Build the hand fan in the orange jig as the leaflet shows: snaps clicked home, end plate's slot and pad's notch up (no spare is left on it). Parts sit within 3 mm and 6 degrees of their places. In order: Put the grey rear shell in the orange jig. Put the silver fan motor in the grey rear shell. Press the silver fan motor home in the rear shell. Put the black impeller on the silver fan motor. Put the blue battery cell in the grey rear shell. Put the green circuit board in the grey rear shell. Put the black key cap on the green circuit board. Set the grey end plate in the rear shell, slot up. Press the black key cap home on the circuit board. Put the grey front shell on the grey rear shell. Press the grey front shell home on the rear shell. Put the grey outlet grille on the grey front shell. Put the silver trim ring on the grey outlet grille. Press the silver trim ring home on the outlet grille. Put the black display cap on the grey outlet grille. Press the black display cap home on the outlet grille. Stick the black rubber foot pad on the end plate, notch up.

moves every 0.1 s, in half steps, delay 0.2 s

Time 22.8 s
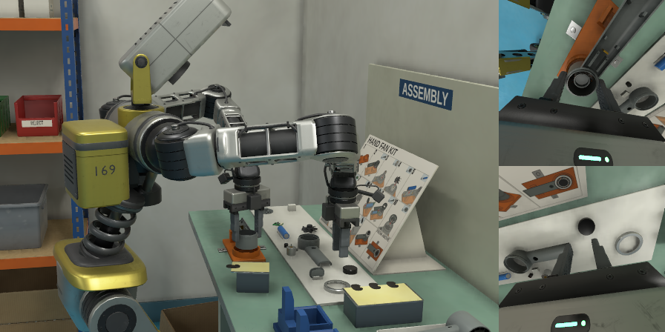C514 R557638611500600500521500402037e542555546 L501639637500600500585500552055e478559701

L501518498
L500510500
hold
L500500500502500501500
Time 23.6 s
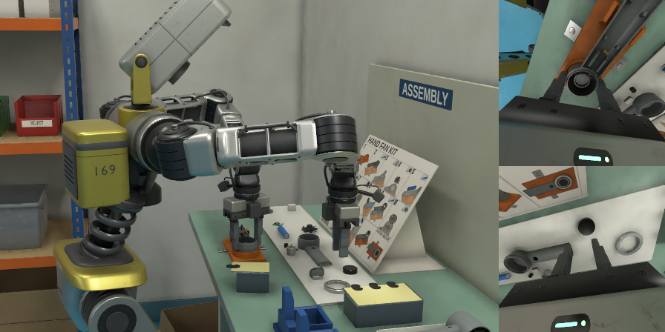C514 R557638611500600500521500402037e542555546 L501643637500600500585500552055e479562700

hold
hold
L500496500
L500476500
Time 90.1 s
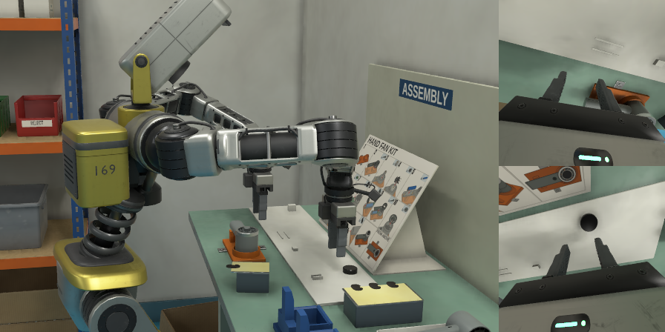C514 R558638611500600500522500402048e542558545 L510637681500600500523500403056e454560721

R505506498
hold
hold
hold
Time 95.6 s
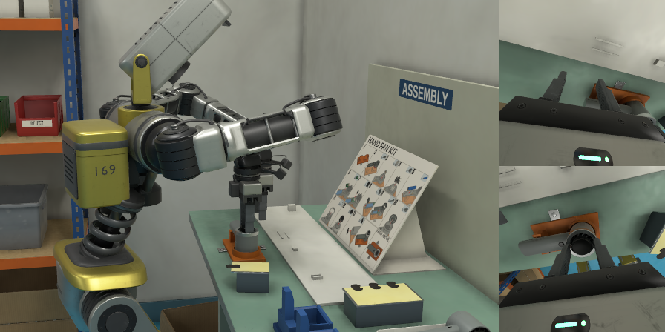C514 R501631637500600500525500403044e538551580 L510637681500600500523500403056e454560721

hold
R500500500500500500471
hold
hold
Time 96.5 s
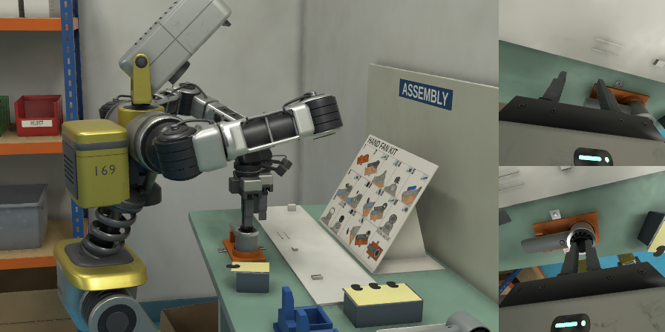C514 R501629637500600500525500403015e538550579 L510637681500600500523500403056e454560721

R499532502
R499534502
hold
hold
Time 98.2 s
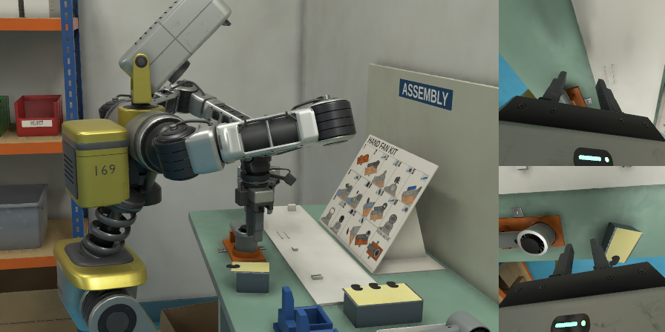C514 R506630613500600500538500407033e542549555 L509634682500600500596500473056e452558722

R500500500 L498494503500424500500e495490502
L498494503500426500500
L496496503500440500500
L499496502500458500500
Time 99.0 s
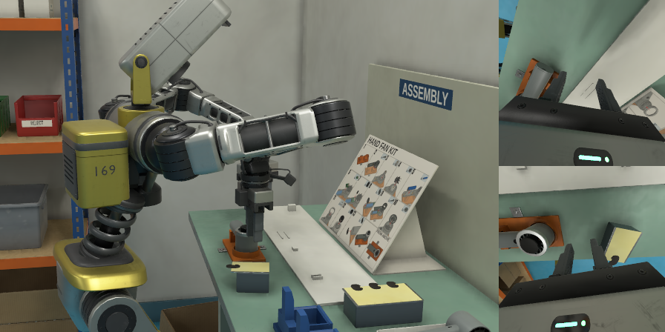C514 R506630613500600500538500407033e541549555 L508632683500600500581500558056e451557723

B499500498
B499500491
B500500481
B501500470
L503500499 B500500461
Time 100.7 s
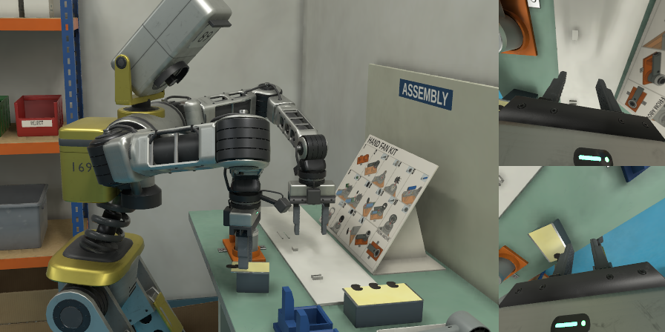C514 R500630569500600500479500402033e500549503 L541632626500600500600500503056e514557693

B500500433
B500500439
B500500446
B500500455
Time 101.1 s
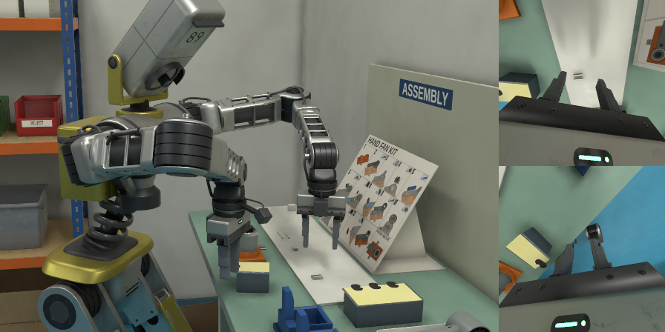C514 R491630556500600500459500409033e477549491 L544632603500600500598500481056e532557673

B500500464
B500500473
R502500501 B500500483
L501500503 B499500493
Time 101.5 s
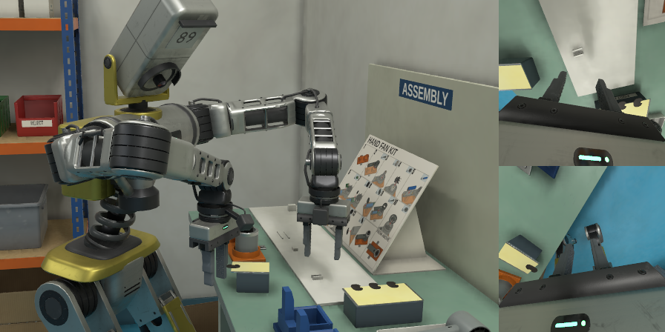C514 R485630549500600500448500415033e461549486 L544632588500600500595500469056e541557659

B490500499
B475500501
R496498503 B463500501
B460500501
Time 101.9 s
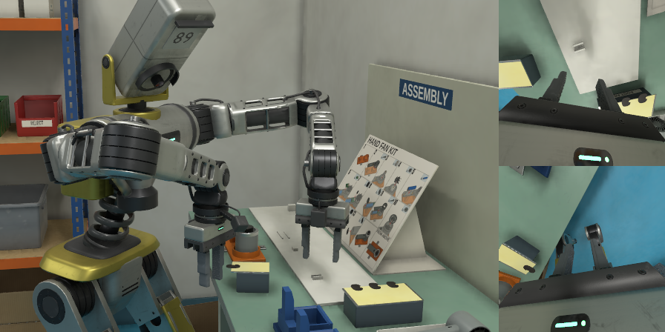C514 R482630549500600500446500416033e456549486 L542632587500600500594500467056e542557656

B469500501
B486500501
B498500507
B503500520
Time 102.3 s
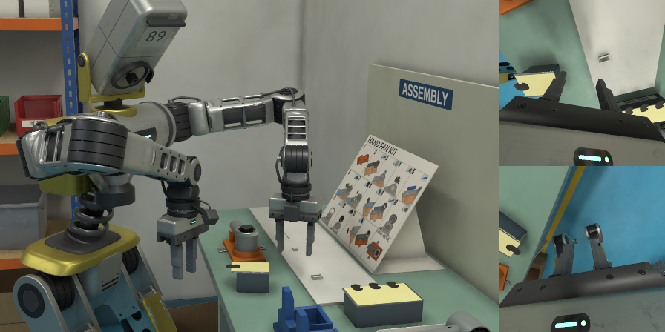C514 R469629556500600500446500416033e443549493 L528632595501600500595499467056e528557664

B502500534
L498500503 B500500547
R502500501 B499500558
L501500503 B500500567
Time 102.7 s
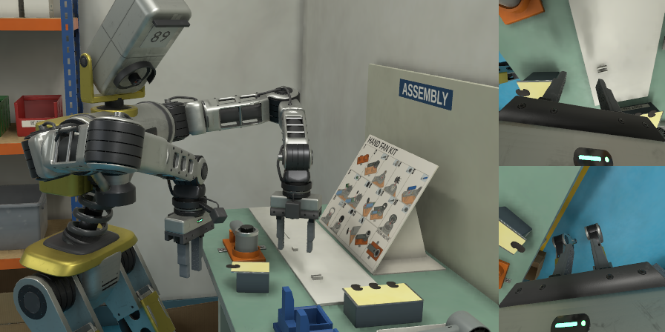C514 R473630560500600500452500412033e449549495 L529632603500600500597500474056e525557670

R501500503500498500500 B500500572
B500500574
B500500573
B500500570
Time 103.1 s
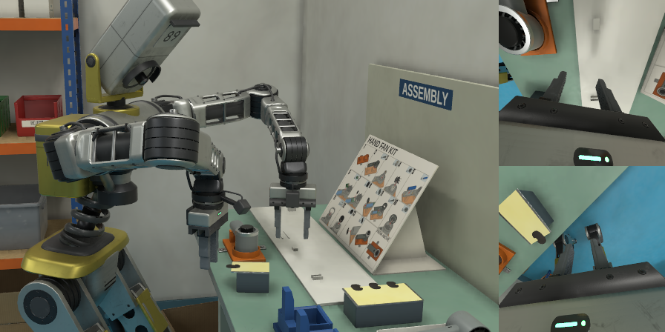C514 R482630572500600500472500404033e471549503 L528632626500600500600500494056e511557689

B500500564
B500500555
B500500544
R499500497 B500500531
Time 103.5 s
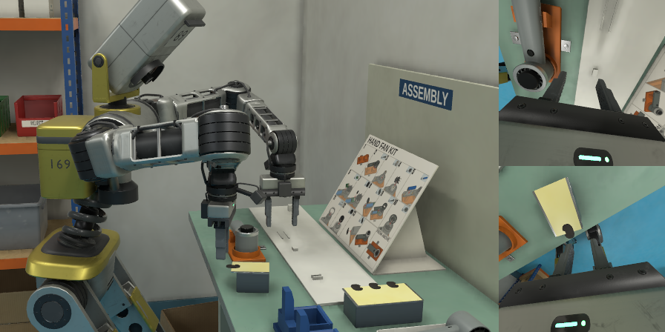C514 R488630586500600500492500400033e492549517 L523632648500600500599500515056e492557707

L499500497 B500500517
R499500497500502500500
R501500498
hold
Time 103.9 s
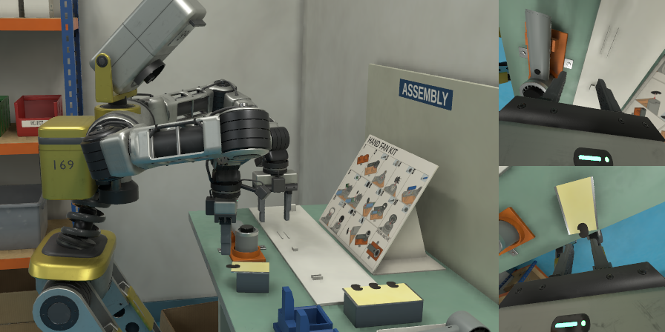C514 R490630591500600500500500400033e500549524 L519632656500600500597500522056e482557714

hold
hold
L480500495
L455500491500502500500
L429498488
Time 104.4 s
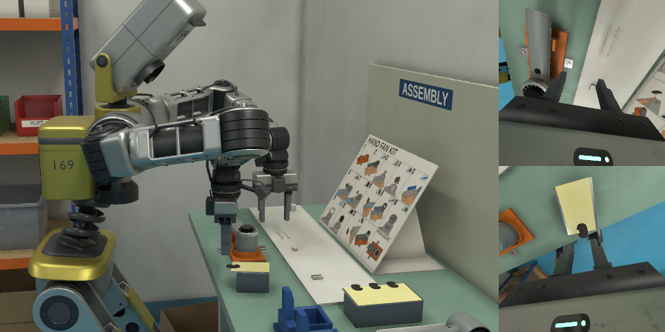C514 R490630591500600500499500400033e500549524 L519632655500600500598500522056e482557714

L412498485500502500500
L421498486
L441500490
L469500494499502502500
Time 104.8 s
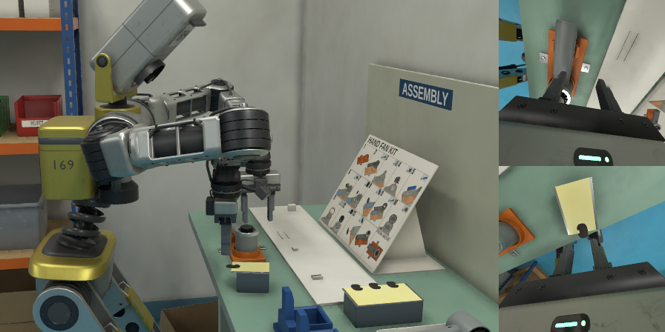C514 R490630591500600500499500400033e500549524 L505632653501600500598499521056e479556717

hold
hold
hold
hold
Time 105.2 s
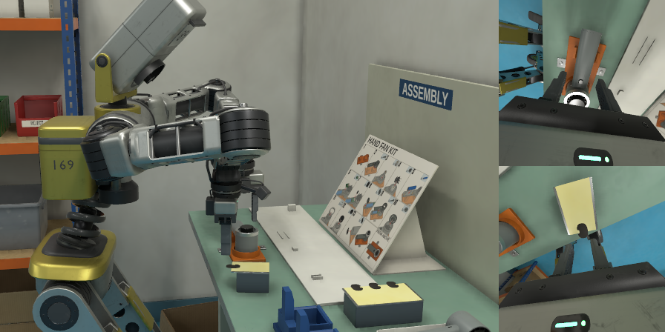C514 R490630591500600500499500400033e500549524 L497631652500600500598500520056e478557718

hold
hold
R499516497500502500500 L502514501500498500500
R498530495500504500500 L502528501502496501500e509506491
R500534496 L502540501502496501500
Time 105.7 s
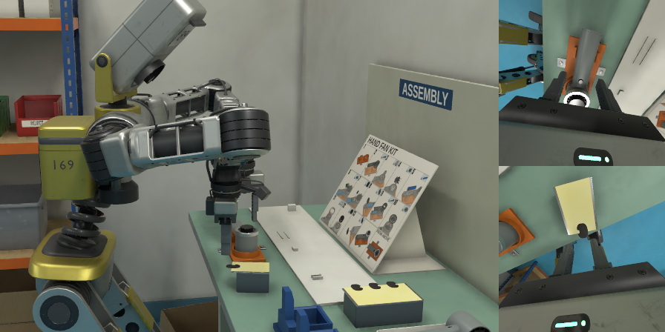C514 R490630591500600500499500400033e500549524 L498632652500600500598500520056e478557718

R500530496500502500500 L503542499
R499524497 L500538500
R500518500 L500530500
R500510500 L500518500
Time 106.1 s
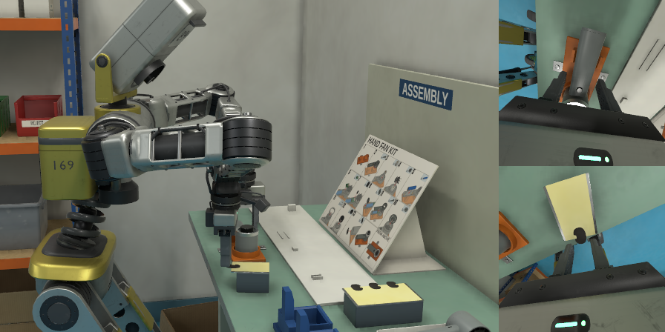C514 R490637590500600500496500400033e501553524 L498640652500600501598500522056e480560717

hold
hold
R500500500500500500485 L500500500500500500473
hold
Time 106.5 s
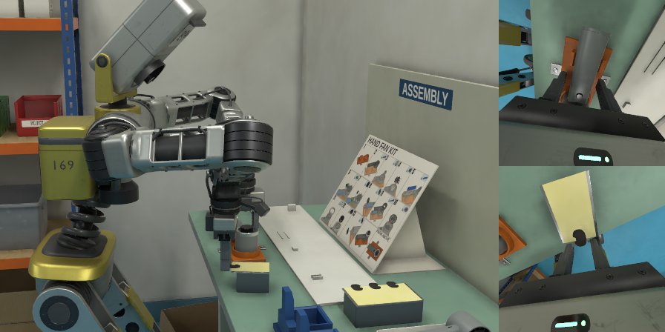C514 R489639590500600500496500400033e502555525 L498643652500600501598500522056e480562716

hold
hold
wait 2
R500498500499500506500 L500480500500500500490
R500496500500500512500 L500462500500498500500
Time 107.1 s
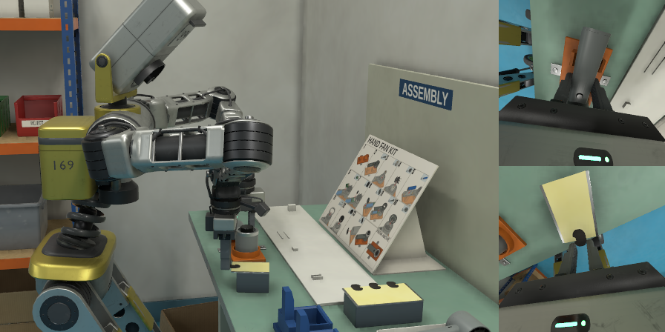C514 R489639590500600500496500400020e502555525 L498643652500600501598500522035e480562716

R500496500502500517500 L498456499501488510500
R500492500502500522500 L495460497503480523500
R500482500500500516500 L493460496504474530500
R503466504501502507500 L490460494505470532500
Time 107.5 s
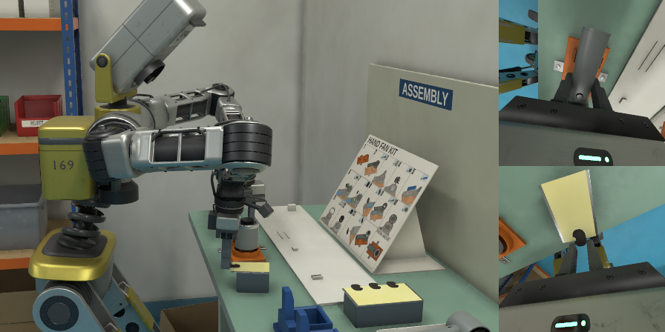C514 R489638590492600500496500400020e501556523 L497637652497600501597503526035e480559717

R507440520499508502500 L490460494506466535500
R513418537499514502500e501452523 L492462493506466535500
R517406548500518500500e500446532 L492464493506468535500
R516402553500518500500e499448534 L492466493506468535500
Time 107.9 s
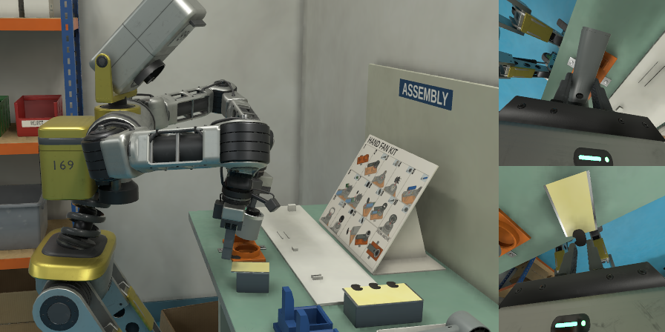C514 R490630592484599501494500400020e500553523 L496629651473596502586523546035e482557714

R513402555500518500500e499452538 L493468492506466535500
R509404558500520500500e497452542 L493470492506466535500
R508406559500520500500e494452547 L493470492506468535500
R505406560500518500500e492454551 L493468492506468535500
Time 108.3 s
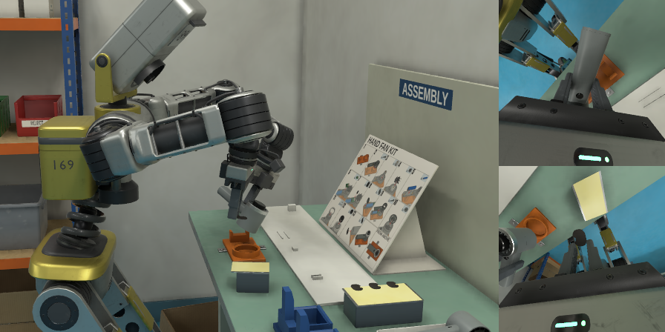C514 R494610603485599503481500402020e500542530 L494621649449586496563540566035e485557711

R503408564500518500500e490454554 L494468490504468534500
R500412566500518500500e488456558 L494468490504466534500
R496432564500516500500e489466560 L496472491506466535500
R495454566502516501500e489476560 L497476489505468537500
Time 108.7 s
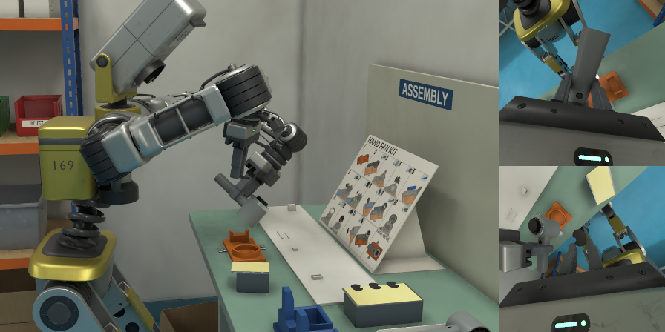C514 R495589616485599505467500406020e499532541 L493615647431570484533550580035e486558709

R491476582502520501500 L498482487505468537500
R487490593500522500500 L500486488506468535500
R488506576500516500500 L499488490506468535500e492508509
R492516546500510500500 L499490490506466535500
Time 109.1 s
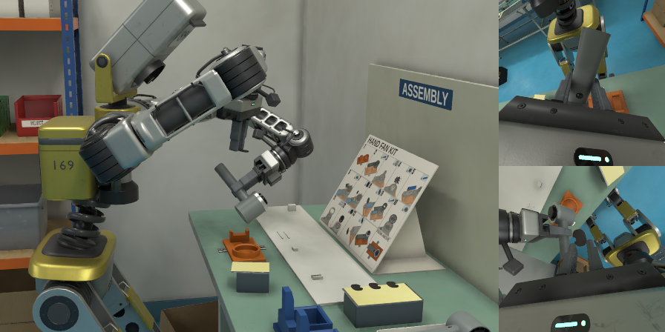C514 R494578631486599507454500411020e497526555 L492609645420551468498551586035e486561710

R499514518 L502490488506466535500
L501492489506468535500
L501492489506468535500
R500500500 L502492488506468535500
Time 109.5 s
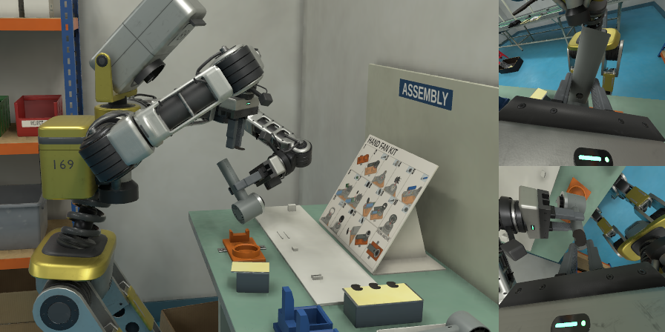C514 R492580643486599507447499415020e496526566 L492607642419532450465542584035e484564712

L504492489504466534500
L506492490504466534500
L505494491506468535500
L506494490506470535500
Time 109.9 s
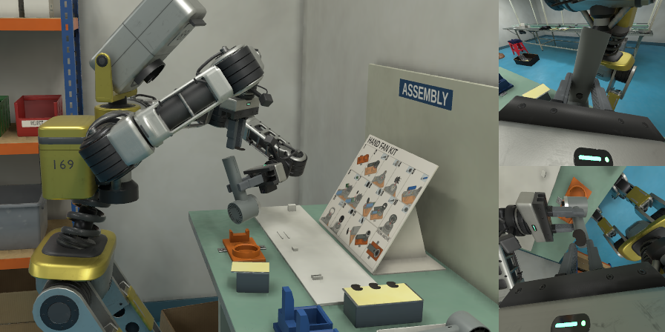C514 R492580643486599508447499415020e496526566 L493606640428514432436525573035e480567717

L505496491505474528500
L503498495503480520500
L503498499501490510500
hold
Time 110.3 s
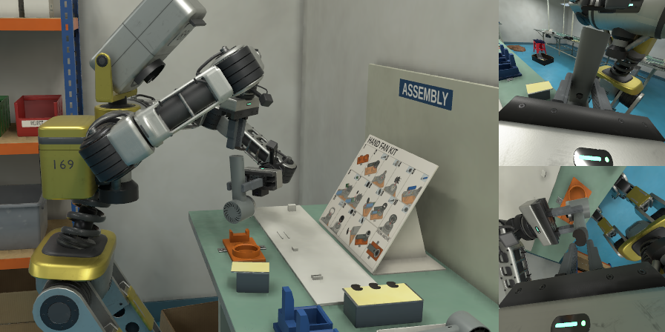C514 R492580643486599508447499415020e496526566 L494605638443501418418504557035e475570722

L501498498500500500500
hold
L500500500
hold
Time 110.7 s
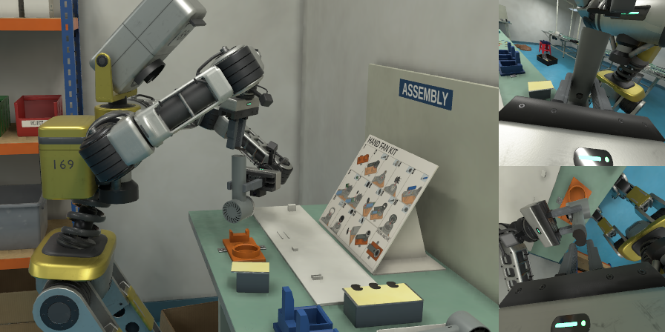C514 R493580643486599508447499415020e496526566 L494604638447499415415500553035e473570723

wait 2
R501510498
R501520498502502501500
R501522498
R501516498
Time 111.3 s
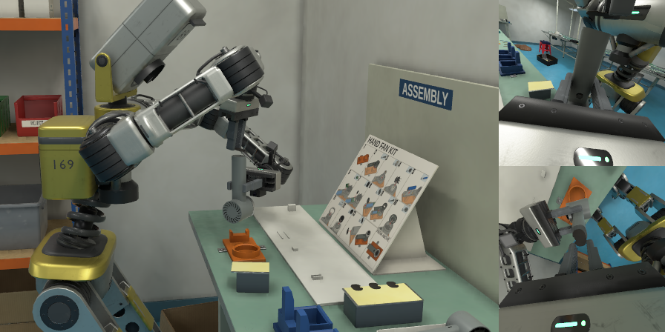C514 R493582643486599508447499415020e496526566 L494604638447499415415500553035e473570723

R500508500
R500504500500500500511
hold
R498500499
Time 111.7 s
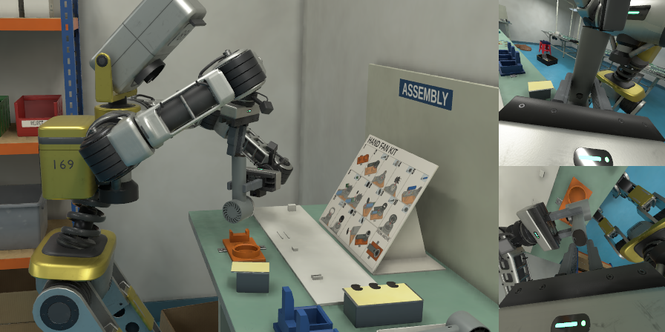C514 R493584642486599509446500416025e497528565 L494605638447499415415500553035e473570723

R500494500499500497500
R503488499497500496500
R506490497492500489500
R507494495489498482500
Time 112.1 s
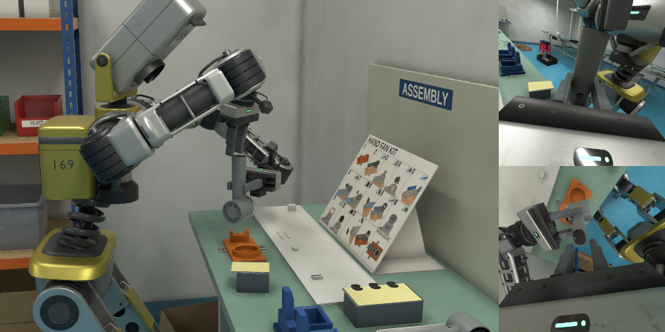C514 R493584642487599508446500416031e497527565 L494604638447499415415500553035e473570723

R507496495489498482500
R506498497493500487500
R504500497498500492500
R501500498499500497500
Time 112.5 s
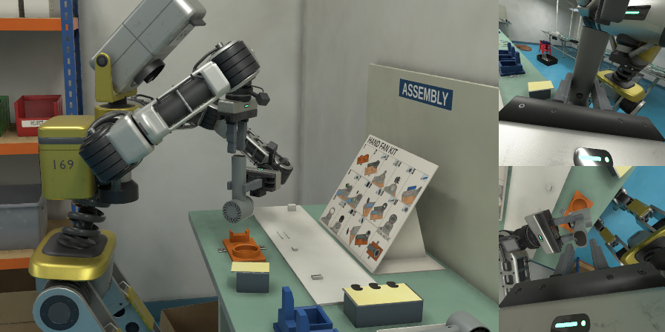C514 R494582641498600501447500415031e494524568 L494604638447499415415500553035e473570723

hold
hold
hold
R504504497500500500478
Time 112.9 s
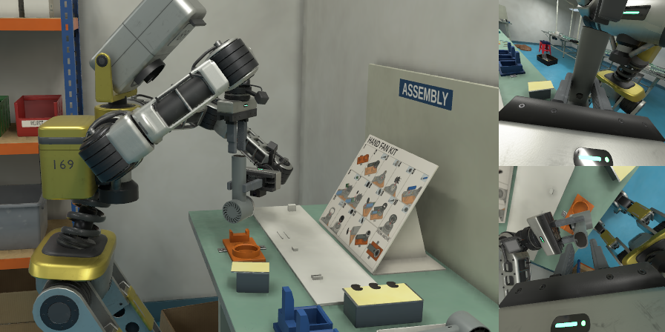C514 R495582641500600500447500415031e493523569 L494604638447499415415500553035e473570723

R508506493
hold
R501502498
R500508500
R500514500
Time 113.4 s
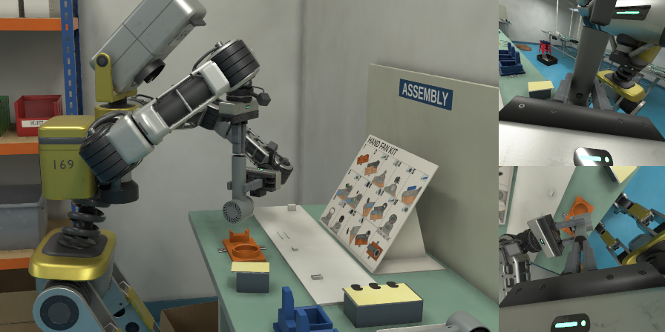C514 R496583640500600500447500415007e494523568 L494604638447499415415500553035e473570723

R500516500
R500516500
hold
hold
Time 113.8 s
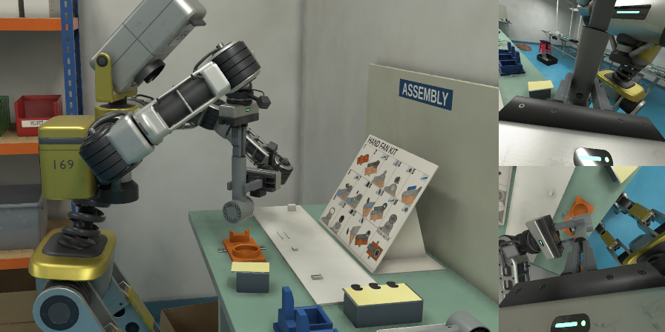C514 R496585640500600501447500415007e494524568 L494605638447499415415500553035e473570723

hold
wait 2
R498492499
R496476495500500500533e489484496
R480472475
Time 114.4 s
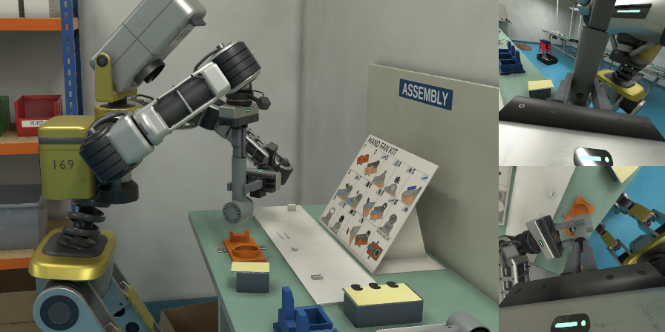C514 R496586640500600501447500415007e494524568 L494605638447500415415500553035e473570723

R464478450 L499502502500500500500
R453492432 L497502501499506493500e508492493
R449504428 L495504504497514485500
R455508441 L494504506496524475500
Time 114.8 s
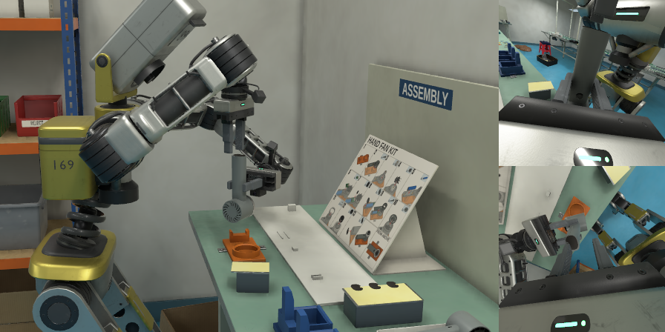C514 R492581635500600501447501415040e492520562 L494604638447499415415501553035e473570723

R470508460 L495506509495530468500
R486504481 L494506510494534465500
R495502493 L493506512494534465500
L496506511494534465500
